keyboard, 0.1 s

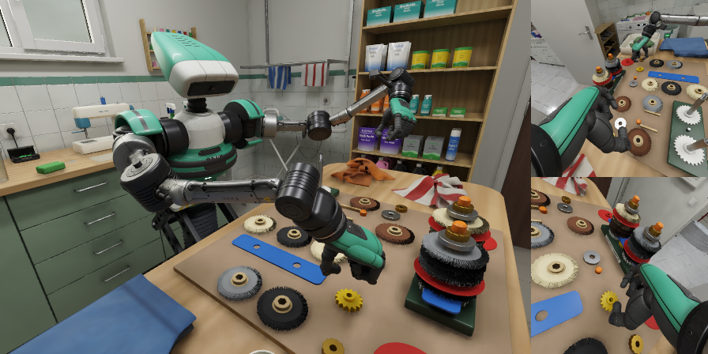R 140 335 381, -2 99 16, 100 1 6, 18, tips 17 24 107, 17 69 108, 6 44 74, -10 40 66, -21 39 60. L 346 182 771, -42 91 -3, -6 1 100, 24, tips 17 -20 106, 17 -74 108, 6 -44 74, -10 -40 66, -21 -39 60. Base. Camera 413, -1 35 94, 100 3 0

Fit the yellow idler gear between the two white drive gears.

R> d1 f2 s6 e1
